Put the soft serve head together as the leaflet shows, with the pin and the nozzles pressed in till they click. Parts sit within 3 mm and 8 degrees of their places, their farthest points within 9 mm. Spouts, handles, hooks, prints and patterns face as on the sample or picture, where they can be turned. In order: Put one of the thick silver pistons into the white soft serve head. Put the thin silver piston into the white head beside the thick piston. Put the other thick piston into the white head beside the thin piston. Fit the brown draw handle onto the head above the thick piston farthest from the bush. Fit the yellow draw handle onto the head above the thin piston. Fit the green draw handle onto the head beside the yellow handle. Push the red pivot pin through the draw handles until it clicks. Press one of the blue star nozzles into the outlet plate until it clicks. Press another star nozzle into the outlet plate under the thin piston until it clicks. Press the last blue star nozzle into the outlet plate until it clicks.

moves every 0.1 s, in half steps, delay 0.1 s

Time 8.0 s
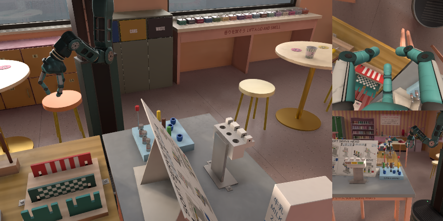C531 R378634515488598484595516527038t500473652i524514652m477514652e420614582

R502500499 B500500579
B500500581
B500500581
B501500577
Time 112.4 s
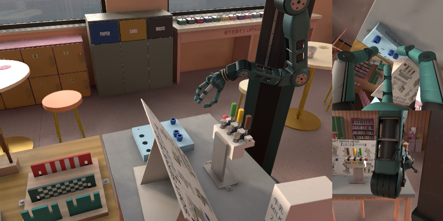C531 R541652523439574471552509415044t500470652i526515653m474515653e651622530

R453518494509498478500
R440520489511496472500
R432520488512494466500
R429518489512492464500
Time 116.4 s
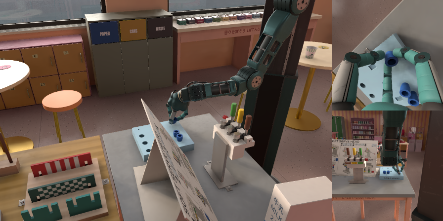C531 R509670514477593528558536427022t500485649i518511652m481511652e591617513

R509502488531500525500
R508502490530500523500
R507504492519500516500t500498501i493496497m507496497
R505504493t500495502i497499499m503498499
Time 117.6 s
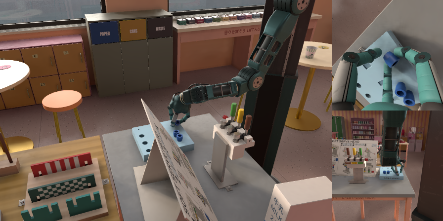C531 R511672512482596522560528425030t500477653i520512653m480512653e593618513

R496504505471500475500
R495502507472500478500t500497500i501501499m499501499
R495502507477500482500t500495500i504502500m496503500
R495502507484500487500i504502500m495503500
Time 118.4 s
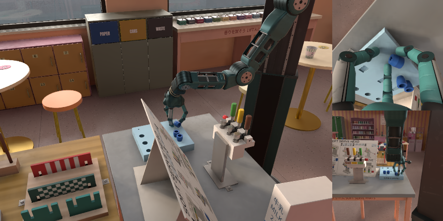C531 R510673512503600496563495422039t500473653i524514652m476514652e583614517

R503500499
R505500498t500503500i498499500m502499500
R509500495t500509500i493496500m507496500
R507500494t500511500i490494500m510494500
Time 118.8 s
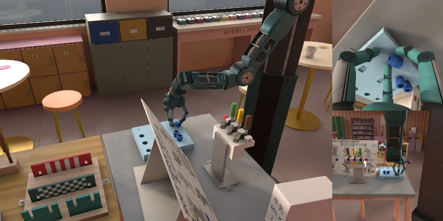C531 R511673512503600496563495422036t500474653i523513652m477513652e584614517

Rt500506500i496498500m506497500
Rt500501499i498499499m502499499
R502500501t500505497i491495495m508495495
Rt500510494i484491491m515491491
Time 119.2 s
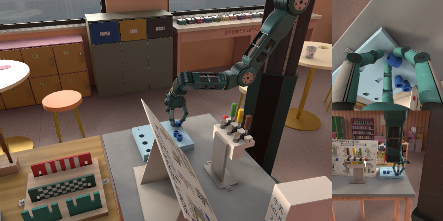C531 R511673512503600496563495422025t500482652i519511653m481511653e584615517

Rt500515492i478487487m521488487
Rt500512493i476486485m523487486
Rm523487486
Rt500502499m522487487
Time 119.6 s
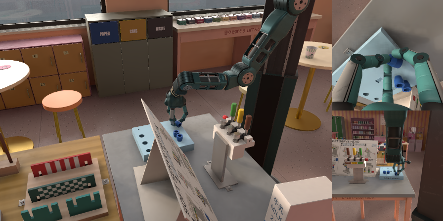C531 R511673512503600496563495422010t500498644i516509651m484509651e585615517

Rt500501500i478488487
hold
R500498500t500501500m521488487
R501494498i479488488m521488488
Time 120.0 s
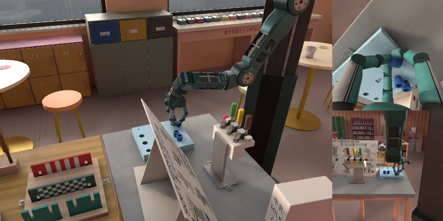C531 R511673512503600496563495422010t500497644i516509651m484509651e585615517

R501490498497502501500t500500501i480489489m520489489
R505482493494504504500i481489489m519489489
R508476490488508508500t500499501m518490490
R516474483482514512500i483490490
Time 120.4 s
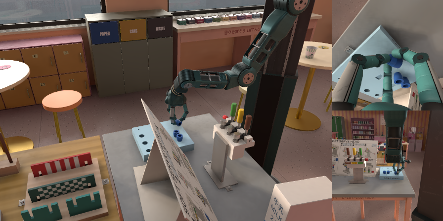C531 R512670511501600494561494421010t500497646i516509651m484509651e585615517

R520474476478518517500t500498500i484491491m516491491
R526480472475522518500t500498501i485491492m515491492
R529484466474522517500t500498501
R529492464472524517500
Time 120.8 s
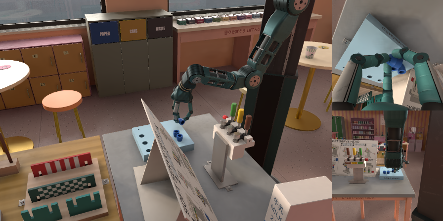C531 R516665505487597479551488415012t500495646i516509651m484509651e593619519

R529496460472524517500t500500499i484491491
R527500459472524517500t500501500
R526500457472524517500
R529504455473526515500t500501499i483490490m517490490
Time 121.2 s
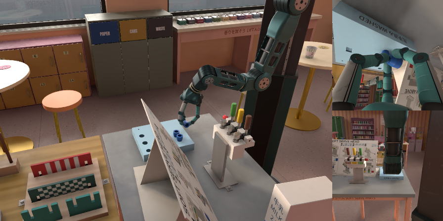C531 R521664497471589464539476411012t500495646i516509651m484509651e604623521

R529504455473526515500t500501499m517490491
R527506455471524514500t500499500i484491491m516491491
R527506453471524514500t500499501
R529506454471524514500
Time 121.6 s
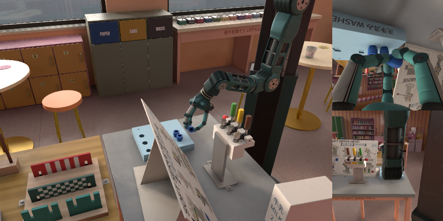C531 R526665487455577454526462411012t500495646i516509651m484509651e615625524

R529506455471524514500i483490491
R530506456470524512500t500501500
R531506454468524511500i484491491
R532506457467522513500t500500499m516491492
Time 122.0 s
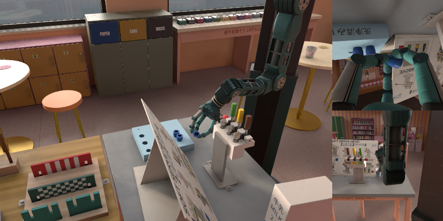C531 R532666478440562449515446417012t500495646i516509651m484509651e624626527

R532504459467522513500t500499500i485491492m515491492
R533502460466520510500t500498501
R533500460466520510500t500499501
R535500462466520510500t500501500i484491491
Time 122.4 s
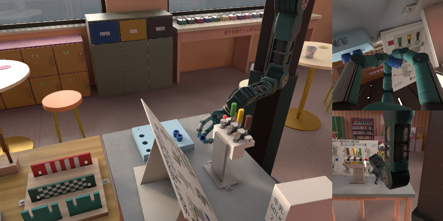C531 R538666469428544447508429430012t500494647i516509651m484510651e629626532

R535500462466518510500t500501499
R532500463464516509500
R531500465464516509500t500499500i485491492
R529500466464516509500
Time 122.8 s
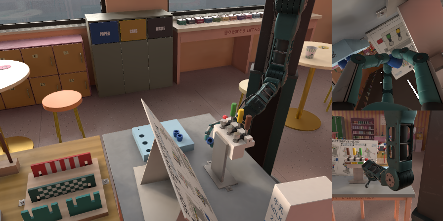C531 R545665461418525448506415448012t500495646i516509651m484510651e631625535

R526500467465516507500t500500501i484491491m516491491
R523500468465516507500t500501500i483490491m517490491
R520500471467516508500i483490490
R517502474467516508500i484490491m516491491
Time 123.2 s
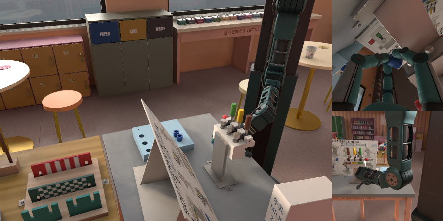C531 R550665455412508454507405470012t500495647i516509651m484509651e628626535

R512502477466518510500i484491491m516491492
R507502481468518511500t500499500i485491492m515491492
R503500482470518512500
R500500485472516510500
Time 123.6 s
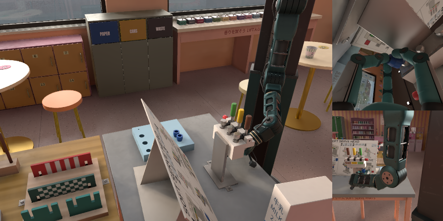C531 R552665451407492465512401491012t500495646i516509651m484510651e625626528

R499498487475514509500
R499498491483510506500t500501500i484491491m516491491
R498498495488506504500
hold
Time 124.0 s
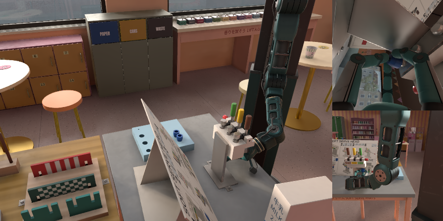C531 R552664448405482476518402505012t500495646i516509651m484510651e623626520

hold
R499500502500500500500t500499500
Ri485491492m515491492
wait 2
R500500500501500496500t500501500i484491491m516491491
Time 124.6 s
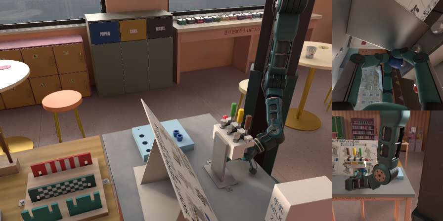C531 R552664448405481476518402507012t500494646i516509651m484510651e623625519

R500498500502500494500
R502494501504500491500i483490491
R503492499506500490500i484491491
R503490499506500491500t500499500
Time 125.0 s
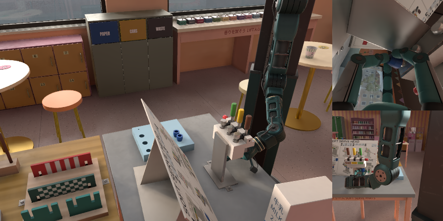C531 R552664448404486476513401505012t500495646i516509651m484510651e623626520

R501490498502500494500i485491492m515491492
R500492500
R500494500
Rt500501500i484491491m516491491
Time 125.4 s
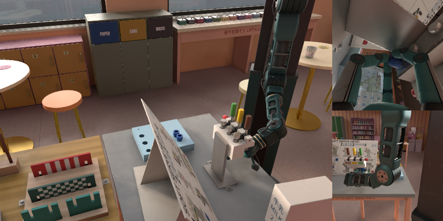C531 R552662448404490476510401503012t500494646i516509651m484509651e624626522

R500496500
hold
R500496500
Rt500499500m515491492
R500496500i485491492
R500494500
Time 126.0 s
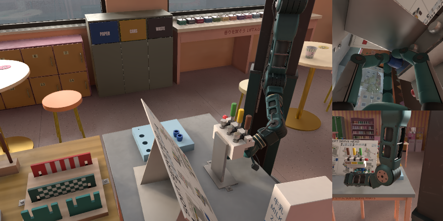C531 R552662448404490476510401503012t500495646i516509651m484509651e624626522

R500490500
R500486500t500501500i484491491m516491491
R500484500
R500484500
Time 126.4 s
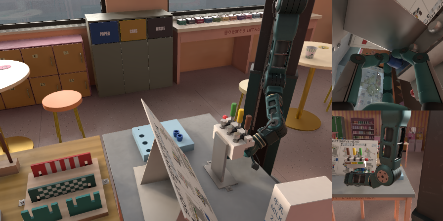C531 R552661448403490476509400502012t500495646i516509651m484509651e624626523

R502484501
Rm515491492
Ri485491492
Rt500499500
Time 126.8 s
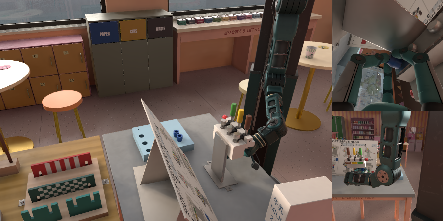C531 R552661448403491476509400502012t500495647i516509651m484509651e624626523

hold
R504486501i486492492m514492492
R506484502i485491492m515491492
R506482502t500501499i484491491m516491491
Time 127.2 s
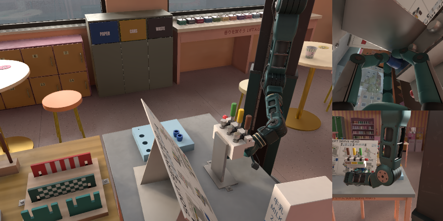C531 R552661448403491476509400502012t500494647i516509651m484509651e624626523

R506480502t500502499
Ri484491491m517490491
Ri483490490m517490490
Rm517490491
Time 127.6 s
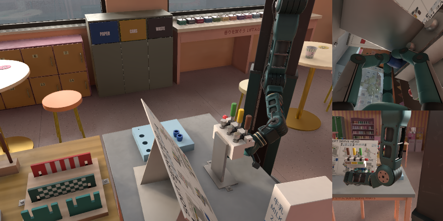C531 R552660448403491476509400502011t500495646i516509651m484509651e624626524

Ri484491491m516491491
Rt500499500
R502490501i485491491
R502494501m515491492
R502498501t500501500i484491491m516491491
R502502501i483490490m517490490
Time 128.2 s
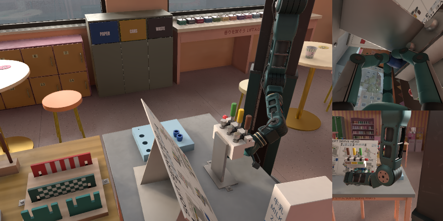C531 R552660448404490476509400503012t500494646i516509651m484509651e624626523

Rt500502500m518490490
Rt500501500
Ri484491491m517490491
Rt500499500i485491491m516491491
Rt500498501i486492492m515491492
Rt500495502i490494494m511494494
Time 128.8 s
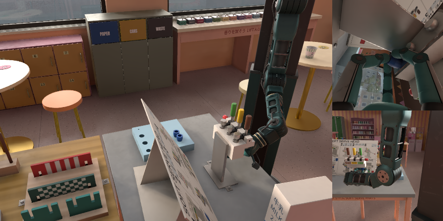C531 R552660448404489476510401503011t500495646i516509651m483510651e624626523

Rt500488505i497499499m503498499
Rt500485505i503502501m498501501
Rt500488504i504502501m498501501
Ri504502501m498501501
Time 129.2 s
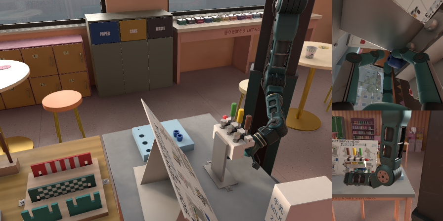C531 R552660448404489476510401503022t500482651i517510652m482510652e624626523

Ri504502501
Rm498501501
Ri505503501
Rm498501501
Rm497501501
R502500501i506503502
R504504501
R509508504i507504502
R521516506m499500500
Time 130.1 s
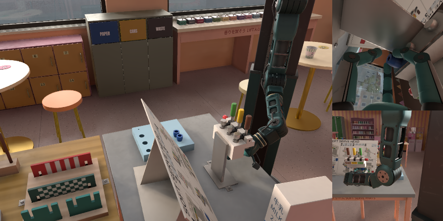C531 R553660448404489476510401503028t500478653i518510652m479512653e624626523

R532522511m500500499
R537524515505498498500i499500500m501499499
R537520515510496496500t500497500i499500499m499501499
R528514516518490492500t500492500i503502499m495503500
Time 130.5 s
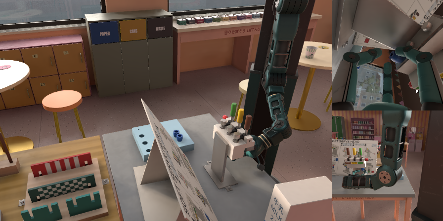C531 R559664449404490474510400502032t500478653i523513653m479512653e625626524

R516508515523486490500
R499504514528484490500
R488502514530484488500
R480502518533482487500
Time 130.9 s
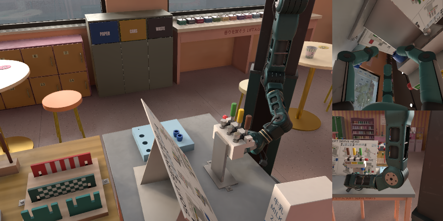C531 R561666452407502464504401485043t500470653i526515653m474515653e626626531

R475502518533482487500
R472502521533482487500
R470500520533482487500
R468500522532482489500
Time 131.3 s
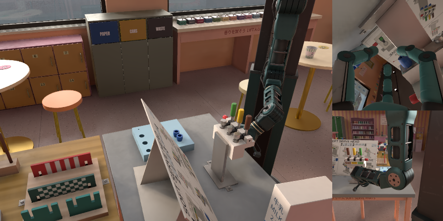C531 R556667456413520455498407463044t500470653i526515653m474515653e628626536

R466500521530482488500
R465500523531482487500
R461498521531480487500
R459498522529480488500
